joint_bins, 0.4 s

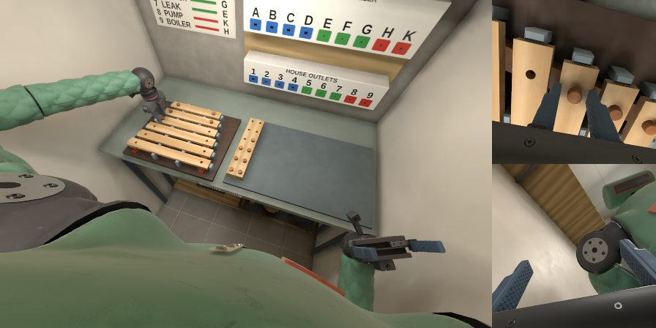R joints -33 4 0 133 0 91 21, 270 -245 1220, -19 5 98, -39 91 -12, 110. L joints 38 74 -59 94 75 -71 -72, 659 638 927, 0 0 -100, 100 -1 0, 32. Torso joints 886. Base. Camera 121 28 1630, 50 16 -85, 31 -95 0

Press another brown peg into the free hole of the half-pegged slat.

128 128 128 128 128 128 128 255 132 128 131 140 127 119 138 75 128 128 128 128
